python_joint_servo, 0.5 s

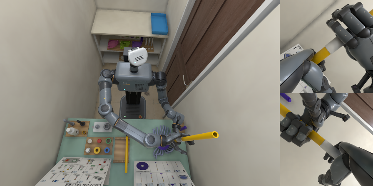R joints 95 16 -74 59 1 29 4, 596 325 1324, 60 80 -1, -80 60 0, 45, tips 16 16 124, 26 77 124, 6 78 125, -15 77 121. L joints 8 16 12 134 39 -53 80, 583 240 1218, 55 -84 1, -84 -55 -1, 33, tips 17 9 123, 24 -39 67, 6 -42 66, -13 -38 61. Torso joints 684. Base. Camera 616 6 2051, -44 5 -90, -1 100 6
right.servo_j([1.657, 0.288, -1.285, 1.029, 0.013, 0.506, 0.074])
right.gripper.move(0.045)
right.move_thumb(0.016, 0.016, 0.124)
right.move_index(0.026, 0.077, 0.124)
right.move_middle(0.006, 0.078, 0.125)
right.move_ring(-0.015, 0.077, 0.121)
left.servo_j([0.135, 0.274, 0.203, 2.339, 0.686, -0.925, 1.400])
left.gripper.move(0.033)
left.move_thumb(0.017, 0.009, 0.123)
left.move_index(0.024, -0.039, 0.067)
left.move_middle(0.006, -0.042, 0.066)
left.move_ring(-0.013, -0.038, 0.061)
torso.move(0.684)
base.move(0.000, 0.000, 0.000)

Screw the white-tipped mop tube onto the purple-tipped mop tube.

right.servo_j([1.645, 0.308, -1.272, 1.130, -0.015, 0.418, 0.087])
right.gripper.move(0.042)
right.move_index(0.026, 0.073, 0.125)
right.move_middle(0.006, 0.078, 0.124)
right.move_ring(-0.015, 0.078, 0.121)
left.servo_j([0.120, 0.251, 0.191, 2.354, 0.632, -0.923, 1.414])
left.move_thumb(0.016, 0.010, 0.123)
left.move_index(0.024, -0.038, 0.068)
left.move_middle(0.006, -0.042, 0.063)
left.move_ring(-0.013, -0.041, 0.057)
